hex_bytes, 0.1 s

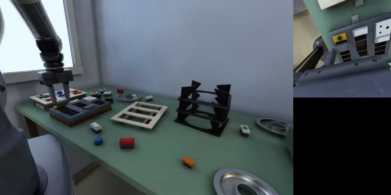R -365 199 562, 1 100 0, 55 0 84, 44. Base. Camera 1085, 0 32 95, 100 -1 0

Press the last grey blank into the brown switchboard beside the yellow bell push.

813805827800800800B63800800800
